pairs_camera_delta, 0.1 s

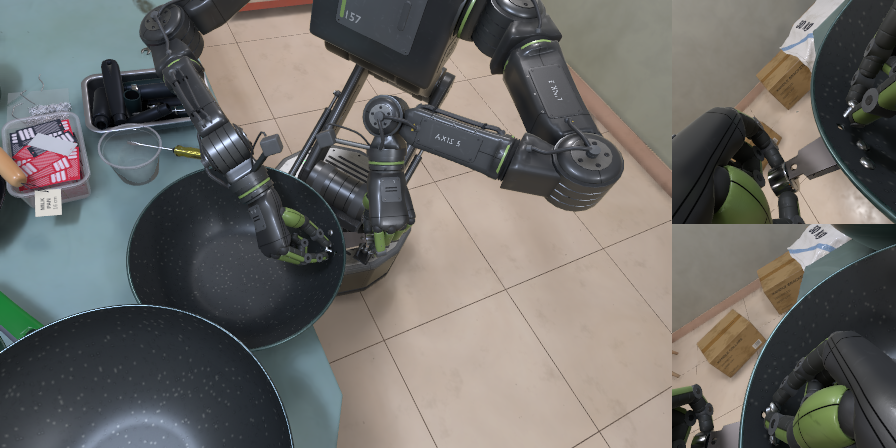R -24 41 747, 78 34 53, -15 92 -36, 0, tips 15 36 125, 16 58 125, 6 44 68, -10 41 61, -21 40 55. L 62 33 791, -13 65 75, -20 -76 62, 12, tips 17 -28 106, 17 -65 108, 6 -45 64, -10 -42 57, -22 -41 52. Camera 750, 16 -53 -83

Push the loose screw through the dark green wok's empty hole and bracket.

R: position x=+0 y=+0 z=+0 thumb thumb_x=+1 thumb_y=+6 thumb_z=-2 index index_x=+1 index_y=-4 index_z=-1 middle middle_x=+0 middle_y=+0 middle_z=+1 ring ring_x=+0 ring_y=-1 ring_z=+1 little little_x=+0 little_y=+0 little_z=+0 | L: position x=+1 y=+0 z=+1 rotation rx=+0.0 ry=+0.1 rz=-0.1 grip=-12 thumb thumb_x=+0 thumb_y=-2 thumb_z=-1 index index_x=+1 index_y=+6 index_z=-2 middle middle_x=+0 middle_y=+0 middle_z=+0 ring ring_x=+0 ring_y=+0 ring_z=+0 little little_x=+0 little_y=+0 little_z=+0
